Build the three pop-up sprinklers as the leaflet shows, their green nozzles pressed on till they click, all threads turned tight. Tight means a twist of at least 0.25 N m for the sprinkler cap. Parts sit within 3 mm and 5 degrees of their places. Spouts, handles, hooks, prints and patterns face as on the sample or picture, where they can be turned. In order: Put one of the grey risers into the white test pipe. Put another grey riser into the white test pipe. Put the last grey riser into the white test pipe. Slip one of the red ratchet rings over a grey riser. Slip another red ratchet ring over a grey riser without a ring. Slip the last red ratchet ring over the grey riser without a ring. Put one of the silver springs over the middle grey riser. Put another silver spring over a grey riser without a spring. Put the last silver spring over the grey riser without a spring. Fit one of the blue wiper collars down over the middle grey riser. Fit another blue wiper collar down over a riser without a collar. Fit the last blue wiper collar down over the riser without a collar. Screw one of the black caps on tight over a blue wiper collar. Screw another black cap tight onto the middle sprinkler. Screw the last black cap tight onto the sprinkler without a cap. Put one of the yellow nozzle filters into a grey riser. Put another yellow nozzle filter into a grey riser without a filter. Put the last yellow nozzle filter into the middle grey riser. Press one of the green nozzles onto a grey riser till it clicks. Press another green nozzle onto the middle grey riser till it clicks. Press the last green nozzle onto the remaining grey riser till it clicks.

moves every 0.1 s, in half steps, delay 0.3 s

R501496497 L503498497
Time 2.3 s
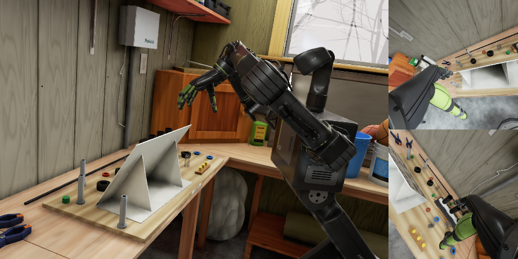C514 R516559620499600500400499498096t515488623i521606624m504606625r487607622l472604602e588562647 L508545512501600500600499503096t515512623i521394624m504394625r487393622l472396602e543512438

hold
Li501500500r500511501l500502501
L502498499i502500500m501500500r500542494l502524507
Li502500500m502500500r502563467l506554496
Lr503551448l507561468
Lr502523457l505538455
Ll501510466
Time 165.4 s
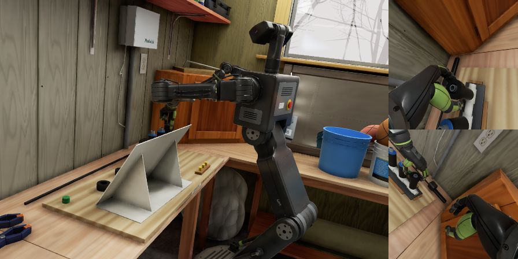C514 R524563718500600500400499509035t515522624i524572626m506572626r490540566l478539560e621532725 L478602667501600499540499408056t516489625i524418625m507418625r490460565l479461559e472542569

L501498498501392498500
L501498498498392499500
L501500498498392499500e545510594
L502500496498392499500e544480591
L502498496498392499500e544456587
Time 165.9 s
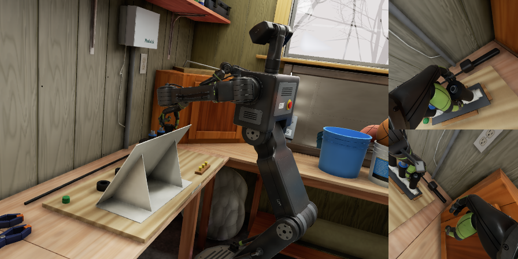C514 R524563718500600500400499509035t515522624i524572626m506572626r490540566l478539560e621532725 L478601668501600502598499481056t516489625i524418625m507418625r491460565l479461559e477548586

L502498496500394500500e548450584
L499496497500394500500t499495500i500505500m500505500e553462573
L499494497500396500500e559486565
L499496497500414500500i500505500m500505500e555496552
L502500496500456500500t500496500i501500500m500499500
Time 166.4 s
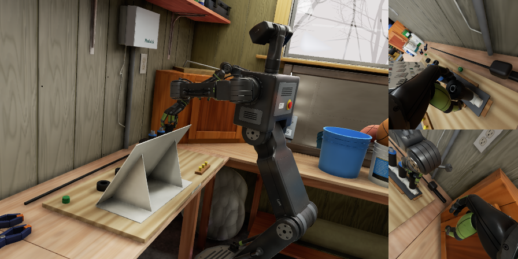C514 R524563718499600500400499509035t515522624i524572626m506572626r490540566l478539560e621532725 L478602668500600501568500573056t516489625i524418625m507418625r491460565l479461559e489542609

L502498496502504501500t501499500i500501500m500501500
L502498496502554501500t501493499i499503500m499505499r500500499l500500499
L500498496500588500500t500488498i499508499m499509498r500500497l500500497e456470462
L500498496500602500500t500486498i499510499m500509498
L500498496500606500500r500500497
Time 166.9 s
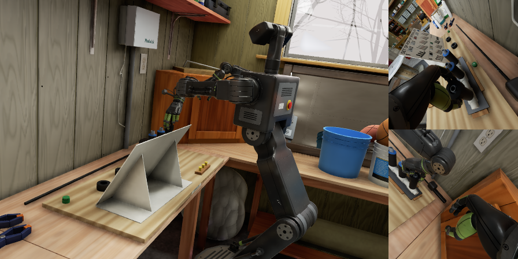C514 R524563718499600500400499509035t515522624i524572626m506572626r490540566l478539560e621532725 L478602668499600501535500594048t515484625i524421625m507421625r491460565l479461559e497540619

L499498497500606500500t500484497i499510499m500509498r500500497l501499498
L499498497500606500500i499509499l501499498
L502498496499606502500m500508498r499500497l501499498
L502498496499606502500l500500498e463476426
L502498496500606500500r500499497l500500498
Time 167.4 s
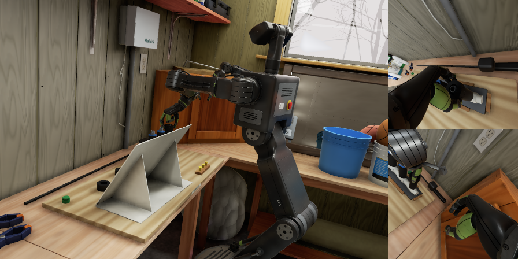C514 R524563718499600500400499509035t515522624i524572626m506572626r490540566l478539560e621532725 L478602668500600501597499525045t515483624i523423625m506423625r491460561l479460556e484532604

L502498496500606500500
L500498496500606500500t500484497r500499498l500499498e479486429
L500498496500600500500
L502498496500582500500
L500498496500564500500r499498499
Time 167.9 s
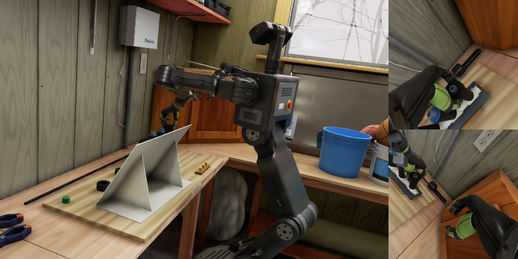C514 R524563718499600500400499509035t515522624i524572626m506572626r490540566l478539560e621532725 L478602667501600500573499432045t515483624i523423626m506423625r491459557l479460553e474527583

L500498496498558499500
L499498497498556499500
L499498497500552500500
L499498497500552500500e496548494
Re497502501 L499498497500554500500e498572495
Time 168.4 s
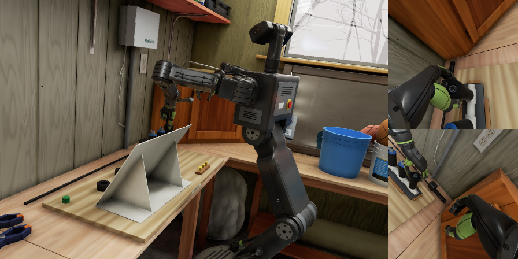C514 R524563718500600500400499509035t515522624i524572626m506572626r490540566l478539560e622532725 L478602667500600499512499401045t515482624i523422626m506422625r490457556l478459551e472523574

L499496497500560500500e503586508
L498496499500574500500e513588524
L499498497500584500500t499485497e520570550
L499498497499594502500
L501498498499602502500
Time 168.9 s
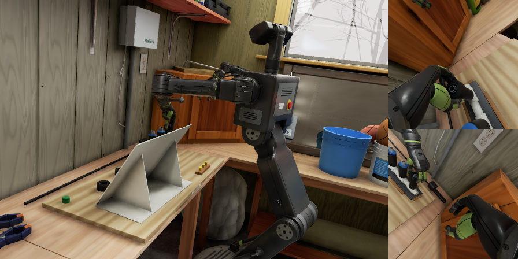C514 R524563718499600500400499509035t515522624i524572626m506572626r490540566l478539560e622532725 L478602667500600499460499408045t515483624i523422626m506422625r490457556l478459551e471536573

L501498498499600502500
L500498500499594502500
L501498498499568502500e553480600
L501496498499532502500
hold
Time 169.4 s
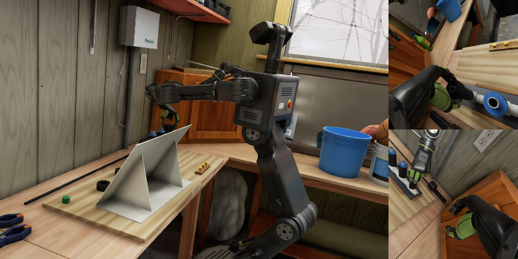C514 R524563718500600500400499509035t515522624i524572626m506572626r490540566l478539560e621532725 L477602668501600500404501472045t515483624i523422626m506423625r490457556l478459551e479545594

hold
Lt499485498
Lt499493499i500504499m500504499
Lt500501500i500499500m500499500
L499496497501498503500t500502500i500498500m500498500
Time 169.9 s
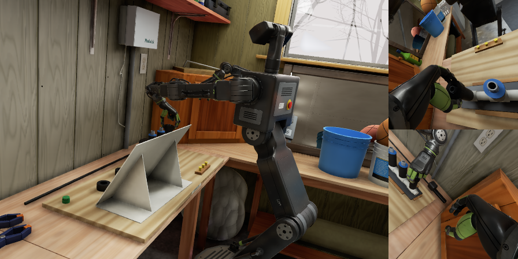C514 R524563718500600500400499509035t515522624i524572626m506572626r490540566l478539560e621532725 L477602668501600499400501494045t515483624i524423626m506423625r490457556l478459551e486543606

L500496496501490503500t500504500i500496500m500496500
L500498496500458500500t500504500i500496500m500496500
L501500494500426500500
L501498494500406500500r500501502l500501504e451506388
L501496494503396499500r500502506l500501503
L503496495503400499500r500501504l501502506e469484406
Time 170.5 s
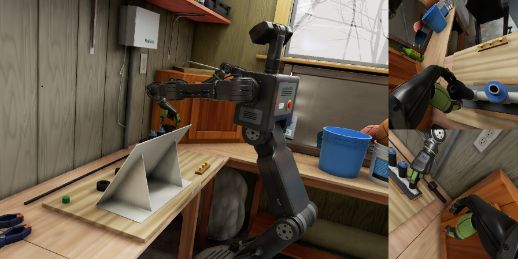C514 R524563719499600500400499509035t515522624i524572626m506572626r490540566l478539560e621532725 L477602668499600499402499481054t515487624i524419625m506419625r490457556l478459551e483543601

L504498497503410499500r501503504l501501504e479470429
L503498499503418499500r501502503l501501504
L503498499503428499500r500501503e491458473
L504498497501436498500
L504498496501436498500r500500502e498488490
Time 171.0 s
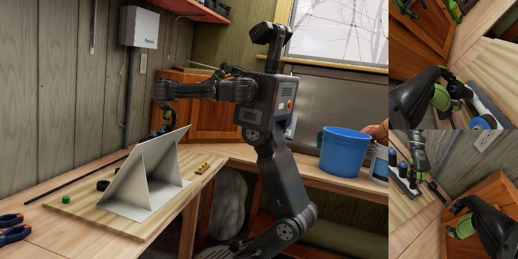C514 R524562718499600500400499509035t515522624i524572626m506572626r490540566l478539560e622532725 L477602667500600499452499412056t515489624i524417626m506418625r490459561l479461557e472541575

L504498497501434498500r500500502
L501498498500432500500r500499501
L498498499500430500500r500499501
L500498500502420501500
L502498501502408501500
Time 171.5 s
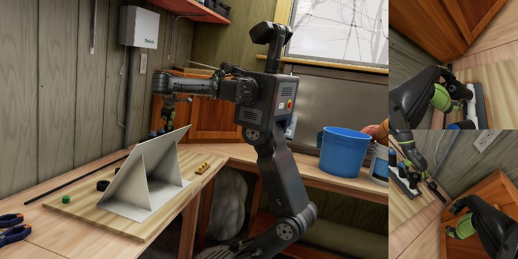C514 R524562718499600500400499509035t515522624i524572626m506572626r490540566l478539560e621532725 L478602667501600499514499401056t515489624i524417626m506418625r490461565l479461559e471534570

L500498500502398501500
L501498498501394498500e524518581
L501498498501392498500
L501498498500392500500
L503498499498392499500e548524588
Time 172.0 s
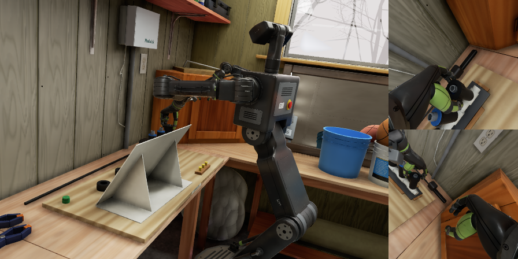C514 R524563718500600500400500509035t515522624i524572626m506572626r490540566l478539560e621532725 L478602667501600500580499440056t515489624i524417626m506418625r490460566l479461559e473539580

L504500497498392499500e550500588
L502500496498394499500e550476583
L499498497500394500500t500498500i500501500m500501500e552470575
L501496498500394500500t500495500i500505500m500505500
L501496498500396500500t500495500e563506563
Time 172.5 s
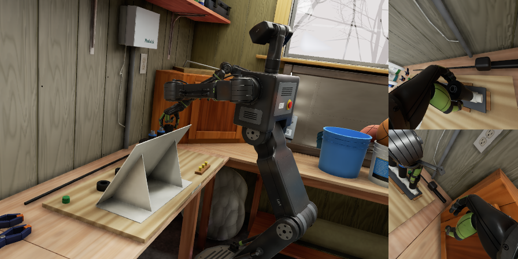C514 R524563718499600500400499509035t515522624i524572626m506572626r490540566l478539560e621532725 L478602668500600501594499535056t515489624i524417626m506418625r490460566l479461559e484543602

L502500496501422498500t500495500i500505500m500505500
L499496497502464501500t500496500i499500500m500499500
L500498496500514500500t500501500i500501500m500501500
L500498496500562500500t501495499i499504499m500504499r500500499e467484472
L500496496502594501500t501489499i499508499m500507499r500500497l500500498
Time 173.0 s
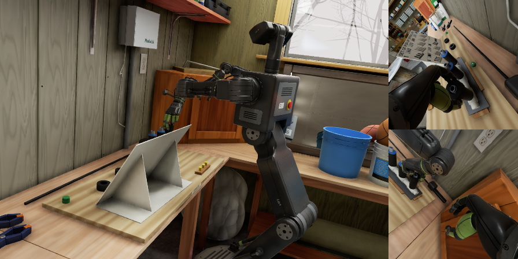C514 R524563718500600500400500509035t515522624i524572626m506572626r490540566l478539560e621532725 L478602668500600500529500596048t515484624i524421626m506421625r490460566l479461559e497541619

L500496496500604500500t501485498i499509499m500508498l501500497
L500496496499606502500r500500497e452466445
L499498497499606502500t500484497i500508499m500508498r500500497l501499497
L502496496500606500500r500500497
L500496496500606500500r500500497l500500498e457474425
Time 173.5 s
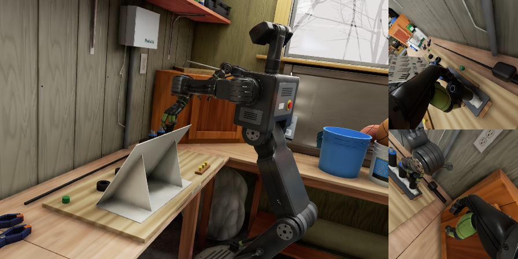C514 R524563718499600500400499509035t515522624i524572626m506572626r490540566l478539560e621532725 L478602668500600501576499565046t516483624i523423625m506422625r490460564l479461557e488537610

L499498497500606500500i499508499r500500497l500500498
L499498497499604502500e468480421
L502496496499606502500
L500498496500606500500r499499498l500499498e479482425
L500498496500596500500e489474450
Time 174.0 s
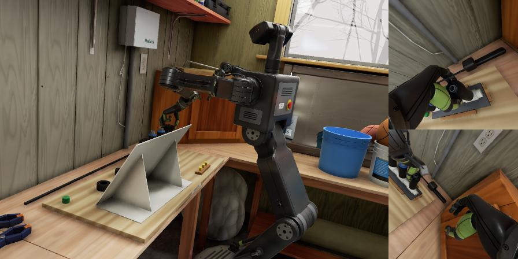C514 R523562718499600500400499509035t515522624i524572626m506572626r490540566l478539560e621532725 L478603668501600500596499471045t516483624i524423625m506423625r491460559l479460554e476529591

L500496496500576500500
L501498498501562498500t499485498i499509499m500509498r500498499l500499499e500476491
L501498498501556498500
L499498497500554500500
L498498499500552500500e496530494
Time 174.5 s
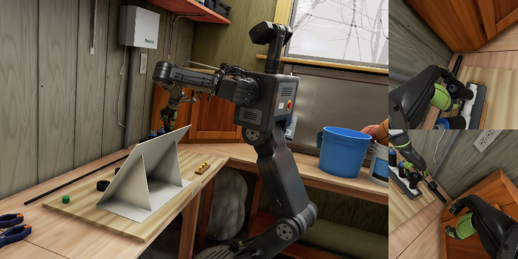C514 R524563718499600500400499509035t515522624i524572626m506572626r490540566l478539560e622532725 L478603667500600499537499407045t516482624i524422625m506422625r490459557l479459551e472523575

L498498499500550500500e493566487
L499498497500550500500e496578489
L499498497500558500500e503580504
L499498497500572500500e511586523
L499498497502584501500
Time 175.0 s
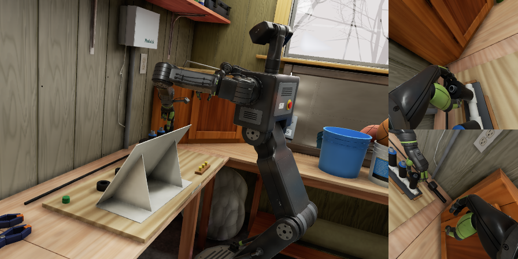C514 R524563718499600500400499509035t515522624i524572626m506572626r490540566l478539560e622532725 L478603667501600499488499401045t515483625i524423625m506423625r490458556l478458551e471527573

L499498497499594502500
L501498498499602502500
L501498498500600500500
L501500498500594500500
L501498498499572502500e558480603
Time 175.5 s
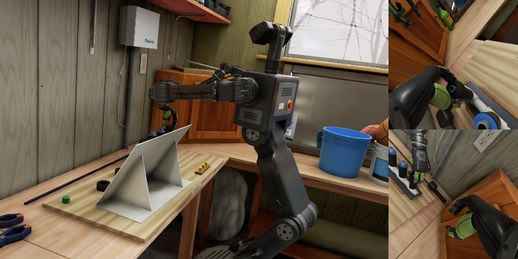C514 R524563718499600500400499509035t515522624i524572626m506572626r490540566l478539560e621532725 L478603667500600499427499431045t515482625i524423626m506422625r490458556l478458551e475544582

L501496498501536503500
hold
hold
L500498496499500502500t499488498i499506499m501506499
Lt500496500i500502500m500502500
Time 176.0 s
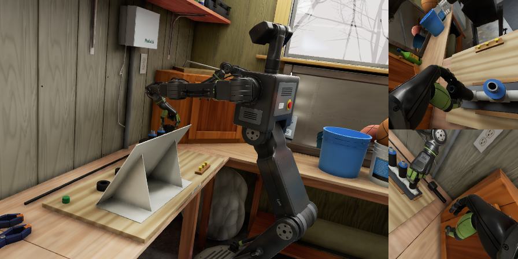C514 R524563719499600500400499509035t515522624i524572626m506572626r490540566l478539560e621532725 L477603668501600499400501494045t516483625i524423626m506423625r490458556l478458551e486542606

L501498498499498502500t500501500i500499500m500499500
L501498498499490502500t500503500i500497500m500497500
L500498496500458500500t500505500i500495500m500495500
L501498494502426501500t499506500i499495500m500495500r500500503l500501504
L499498493502406501500t499504500i499498500m500498500r500501504l500501503
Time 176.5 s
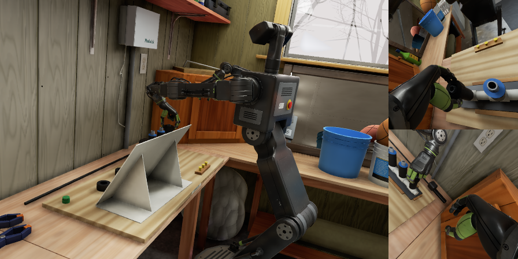C514 R524563718499600500400499509035t515522624i524572626m506572626r490540566l478539560e621532725 L477603668500600499400500494047t516484625i525422626m506422626r490458556l478458551e486542606

L501496494503396499500t500501500r500502507l501502506e457496394
L503496495503400499500l500501503
L505496498503408499500t500499500r500500504l500500503e478450437
L504498500503420499500r500500502l500500502e486418466
L502498496503436499500r500500502
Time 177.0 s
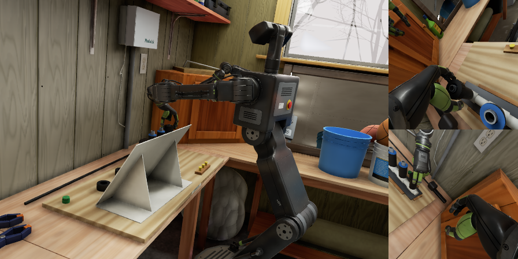C514 R523563718500600500400499509035t515522624i524572626m506572626r490540566l478539560e621532725 L477603668500600498426498433058t515490625i524417626m506417626r490459560l478460555e475543583

L502498496503446499500e501438503
L503496499501452498500r500500501l500500501
L503496499500454500500e511436523
L502500496500452500500
L504498497501452498500
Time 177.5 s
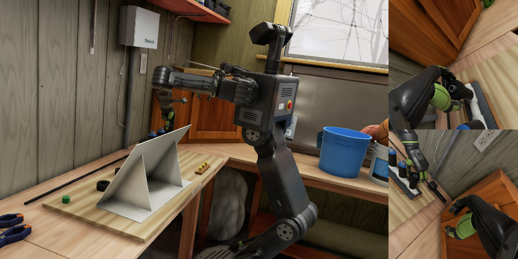C514 R524563718499600500400499509035t515522624i524572626m506572626r490540566l478539560e621532725 L478603667500600499485499401057t515489625i523417626m506417626r490460565l478460558e471526574

L504498497501452498500
L501498498502450501500e500512509
L498498499502440501500
L500498500501420498500e507516535
L503498499501402498500
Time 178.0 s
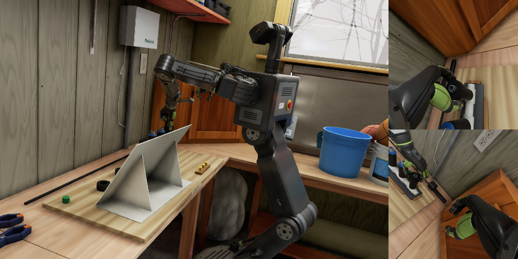C514 R524563718499600500400499509035t515522624i524572626m506572626r490540566l478539560e621532725 L478603667501600499528499404057t515489625i523417626m506417626r490460566l478460559e473517577

L502496501502394501500e523514574
L502496501502392501500
L501498498500392500500
L502502496499392497500e542526581
L501500498501392498500
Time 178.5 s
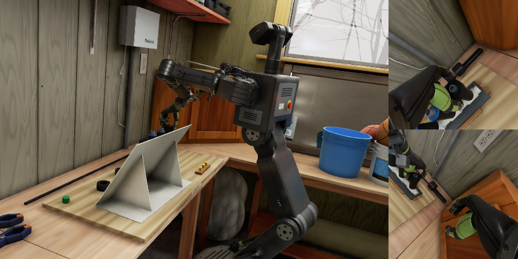C514 R524563718499600500400499509035t515522624i524572626m506572626r490540566l478539560e621532725 L478603667501600501587500451057t515489625i523417626m506417626r490460566l478460559e476522588

L501498498500392500500
L502498496499394497500
L502498496501396498500t500496500i500505500m500505500
L502498496500398500500
L500500496500410500500t500496500i500505500m500505500
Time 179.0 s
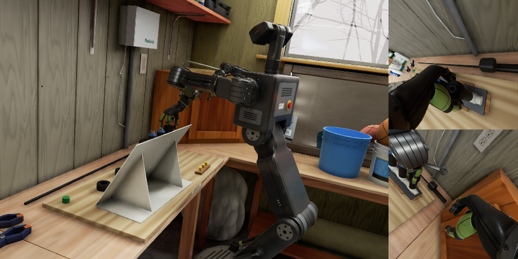C514 R524563718499600500400499509035t515522624i524572626m506572626r490540566l478539560e621532725 L477603668499600501588500548057t515489625i523417626m506417626r490460566l478460559e486530608

L500500496500450500500t500496500i500501500m500501500
L500498496500498500500t500496500
L502498496502550501500t500500499i500501500m500501500
L500498496502586501500t500495499i500505499m500505499r500500499l501500500
L500498496500602500500t500489498i499509499m500508498r500500497l501500498e450486448
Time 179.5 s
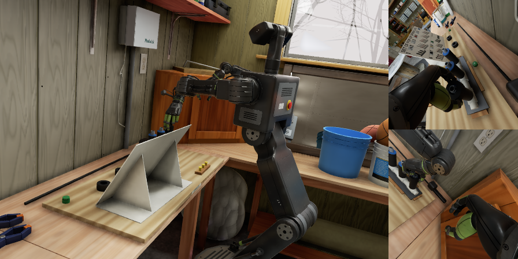C514 R524563718500600500400499509035t515522624i524572626m506572626r490540566l478539560e621532725 L478603668499600500526500597048t515485625i524421626m506421626r490460566l478460559e498539620

L499496497500604500500t500485498i499509499m500509498
L501496498500606500500t500485498m500507498r500500497l501500497
L501496498499606502500t500484497i499509499m500508498r500500497
L501496498499606502500l500500498e457472429
L502496496500606500500r500500497l500500498
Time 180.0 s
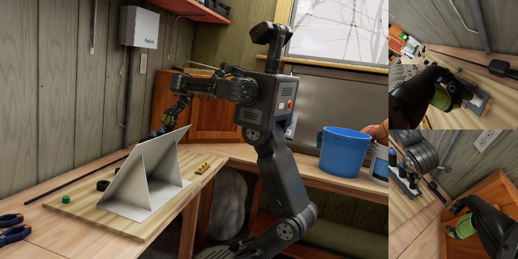C514 R524563718499600500400499509035t515522624i524572626m506572626r490540566l478539560e621532725 L478603668500600501584499554045t515484624i524423625m506423625r490460563l479460557e487535608

L500498496500606500500m501508498l500500498e464480420
Re496504500 L502498496500606500500r500499497l500499498
L502498496500606500500e478480427
L502498496500602500500l500499498
L502496496500584500500r499499498
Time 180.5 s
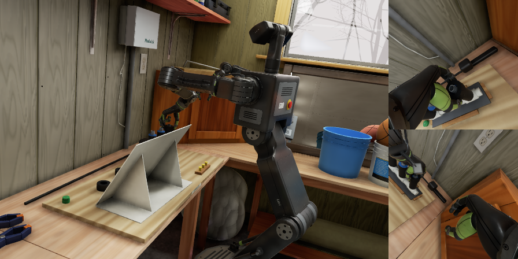C514 R524563718500600500400500509035t515522624i524572626m506572626r490540566l478539560e622531725 L478603667501600500591499458045t515483624i523423626m506423625r490460559l479460554e475528588

L502498496500564500500
L502498496498556499500
L502498496499554497500
L499498497501552498500t501485498m500509498r500498499l500499499
L499496497500550500500
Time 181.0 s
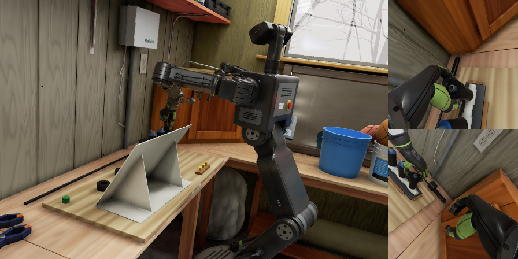C514 R524563718500600500400500509035t515522624i524572626m506572626r490540566l478539560e621533725 L478603667500600500530500404045t515483624i524423626m506423625r490458556l478459552e472524575

Re494500499 L501496498500550500500e496562494
L501498498498554499500e500578500
Re497496501 L499498497500568500500e508588515
L500496496500580500500e516578539
L500498496500590500500
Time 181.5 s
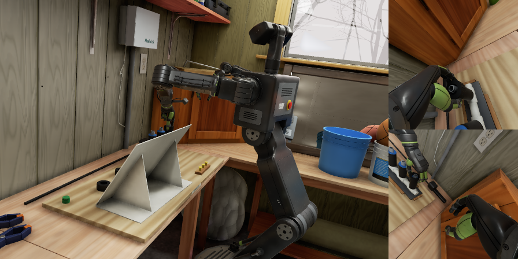C514 R524563718500600500400499509035t515522624i524572626m506572626r490540566l478539560e621533725 L478603667500600499482499402045t515483624i524423626m506423626r490457555l478458551e471529573

L501498498499600502500
L501498498499602502500
L499498497499596502500
L499498497499582502500
L500496496499546502500
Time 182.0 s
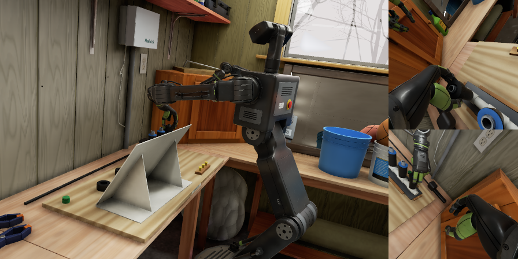C514 R524563718499600500400499509035t515522624i524572626m506572626r490540566l478539560e622532725 L477603668500600499419500442045t516483624i524423626m506423626r490457555l478458551e476545586

L500496496
hold
hold
Lt499490499i500506499m500505499
Lt500498500i500501500m500501500
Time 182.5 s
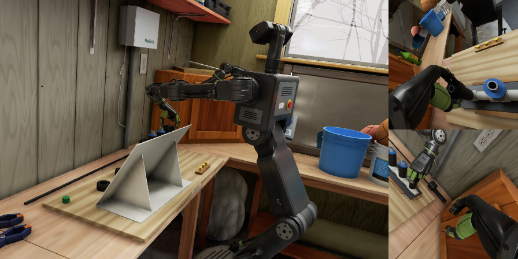C514 R524563719499600500400499509035t515522624i524572626m506572626r490540566l478539560e621532725 L477603668500600499400500494045t516483625i524423626m506423626r490457555l478458551e486544606

Lt500502500i500498500m500499500
L500498496500490500500t500504500i500497500m500497500
L500498496502458501500t500506500i500495500m500495500r500501501l500500501e464502446
L501498494502426501500m500495500r500502504l500502504
L500496491501406498500t499502500m500498500l500501503
L503496495503398499500i499500500r500502506l500501504e459500395
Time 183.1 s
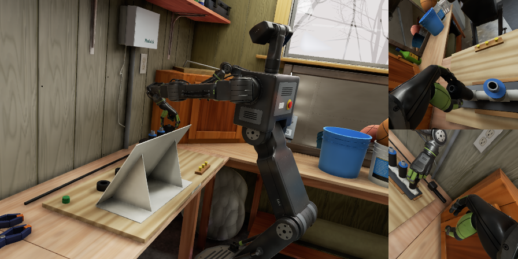C514 R524563718499600500400499509035t515522624i524572626m506572626r490540566l478539560e621532725 L477603668500600499400500491049t516485625i524420626m506421626r490457555l478458551e486544605

L504496497503402499500i500501500r500500504
L505496498503412499500r500500503l501502504e479472429
L504498497503420499500r500500502
L504498497503428499500r500500502l501501503e490458475
L504498497501434498500r500500502
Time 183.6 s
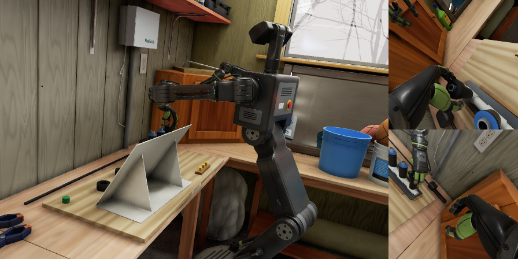C514 R524563718499600500400499509035t515522624i524572626m506572626r490540566l478539560e621532725 L477603667500600498439499421057t515489625i524417626m506417626r490459562l478460555e473544578

L504498497501438498500r500500502e498488495
L504498497500436500500
L501498498500432500500
L500496500502430501500
L500498500503420499500
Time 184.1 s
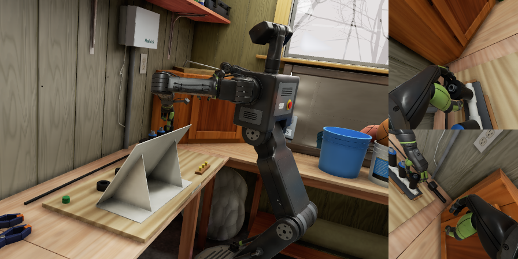C514 R524563718499600500400499509035t515522624i524572626m506572626r490540566l478539560e621532725 L478603667501600499500499400057t515489625i524418626m506417626r490459565l479461559e471535570

L500498500503406499500
L500498500500396500500
L502496501500392500500e525518584
L502498501500392500500
L501500498500392500500
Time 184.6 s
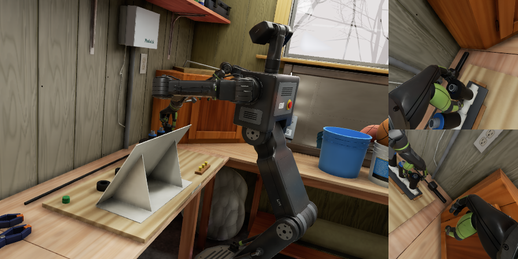C514 R524563718500600500400499509035t515522624i524572626m506572626r490540566l478539560e621532725 L478603667501600500566499425057t515489625i524418626m506417626r490459566l479461559e472539576

L502500496500392500500e546520588
L502498496498392499500e548498587
L502498496499394497500e549476585
L501498498500394500500t500499500m501502500e554474576
L500496500500394500500t500496500i500504500m501506500e559490570
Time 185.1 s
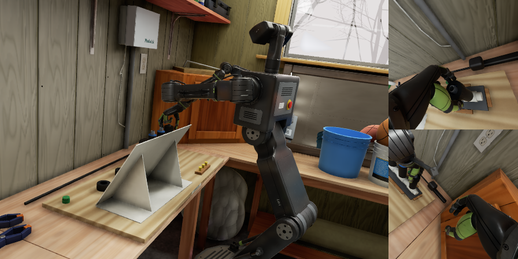C514 R524563718500600500400499509035t515522624i524572626m506572626r490540566l478539560e621532725 L478603668500600501599500516057t515489625i524418626m506417626r490459566l479461559e481545598

L501498498500396500500
L500498496500422500500t500495500i500505500m500506500e551506546
L501498494500464500500t500496499i500506499m500501499
L500498496502514501500t500496500
L502498496502564501500i499502500m499504499
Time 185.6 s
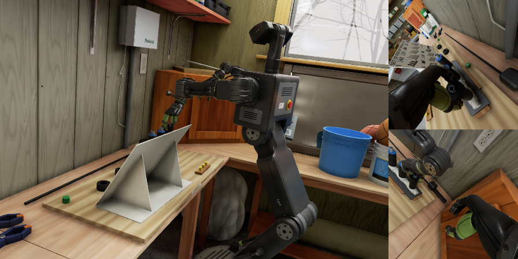C514 R524563718500600500400500509035t515522624i524572626m506572626r490540566l478539560e621532725 L477603668499600500541500591051t515486625i524421626m507421626r490459566l479461559e496542617

L499496497500594500500t500491499i499504500m499508499r500500498l500499498e451476455
L499498497500606500500t500485497i499508499m500510498r500500497l501500497
L502498496500608500500t500485497l501500497
L502498496500608500500t500483497i499509498m500510497r500500497l501499498e452468436
L502498496499608502500m500510498r500500497l501500498
